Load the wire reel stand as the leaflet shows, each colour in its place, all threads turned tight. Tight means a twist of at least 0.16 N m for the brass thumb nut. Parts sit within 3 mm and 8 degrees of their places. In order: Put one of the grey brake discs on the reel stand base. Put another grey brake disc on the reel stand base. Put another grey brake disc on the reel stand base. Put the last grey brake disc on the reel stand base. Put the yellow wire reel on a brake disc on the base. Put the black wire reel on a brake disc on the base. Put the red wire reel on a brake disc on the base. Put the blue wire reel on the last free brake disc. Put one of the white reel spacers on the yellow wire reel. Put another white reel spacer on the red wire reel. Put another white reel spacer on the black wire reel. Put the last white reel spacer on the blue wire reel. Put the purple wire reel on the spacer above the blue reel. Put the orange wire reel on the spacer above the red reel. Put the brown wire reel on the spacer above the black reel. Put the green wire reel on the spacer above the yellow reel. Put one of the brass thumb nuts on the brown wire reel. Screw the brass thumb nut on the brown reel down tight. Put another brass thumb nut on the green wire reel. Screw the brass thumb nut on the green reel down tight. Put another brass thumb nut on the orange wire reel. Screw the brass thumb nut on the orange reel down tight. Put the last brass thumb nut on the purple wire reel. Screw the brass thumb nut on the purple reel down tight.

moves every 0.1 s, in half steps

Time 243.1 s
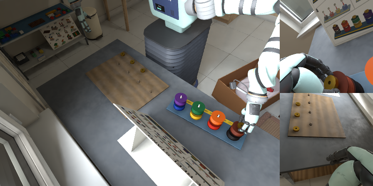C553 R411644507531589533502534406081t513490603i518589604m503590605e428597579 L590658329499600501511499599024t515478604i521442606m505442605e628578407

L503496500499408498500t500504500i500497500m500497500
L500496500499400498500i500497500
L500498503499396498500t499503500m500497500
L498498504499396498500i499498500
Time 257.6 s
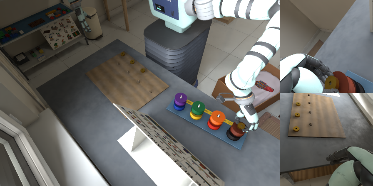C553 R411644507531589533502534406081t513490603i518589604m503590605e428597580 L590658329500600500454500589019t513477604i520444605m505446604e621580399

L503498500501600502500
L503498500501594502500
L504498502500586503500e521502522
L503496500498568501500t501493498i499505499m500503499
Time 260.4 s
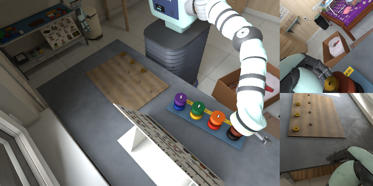C553 R411644507531589533502534406081t513490603i518589604m503590605e428596580 L589658329500600500433500425024t513479604i520442605m505444605e588594380

L502498503500568500500t502480495i499507498m500509497
L501496504498568501500t502479494i499508498m500510497
L502496506498548501500t501478493i499509498m500510496
L502496503500536500500t501477491i499510497m500511495
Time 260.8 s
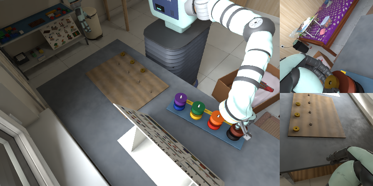C553 R411644507531589533502534406081t513490603i518589604m503590605e428596580 L589658329500600500408500461019t515477604i520444605m505446605e596588383

L503496500500534500500
L503496500500534500500t500477491i498511497m500511496
L504496502500534500500
L504496499500534500500t500476491
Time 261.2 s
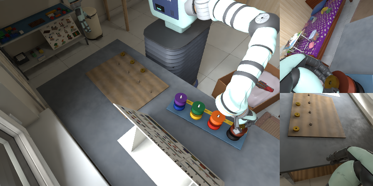C553 R411644507531589533502534406081t513490603i518589604m503590605e428596580 L589658329500600500401500487018t514476604i519444605m505447605e601586385

L504496499500534500500i499512497
L503496500500534500500
L504496499500534500500
L503498498498536501500
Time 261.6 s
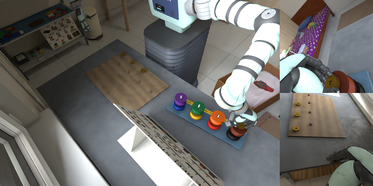C553 R411644507531589533502534406081t513490603i518589604m503590605e428596580 L590658330500600500401500513018t515477604i520444605m505448605e606584388

L503496498498536501500
L503496498500534500500t498475490
L502498496500534500500
L500496497500536500500
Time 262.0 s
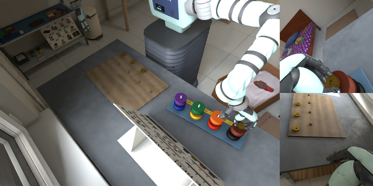C553 R411644507531589533502534406081t513490603i518589604m503590605e428597579 L590658330500600500408500538017t516476604i520444605m505449605e611583391

L500496497500536500500t496475490i499512496m500508496
L502498496498536501500
L501496494498536501500
L499496496500536500500t495476490m500507497
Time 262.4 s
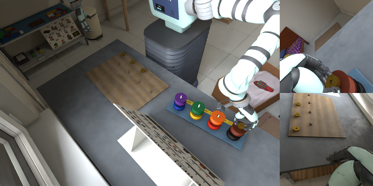C553 R411644507531589533502534406081t513490603i518589604m503590605e428597579 L590658330500600500421500561017t517476604i519443605m505449604e615581394

L499496496500536500500
L499496496500538500500t493476490
L499496496500538500500
L499496496498536501500
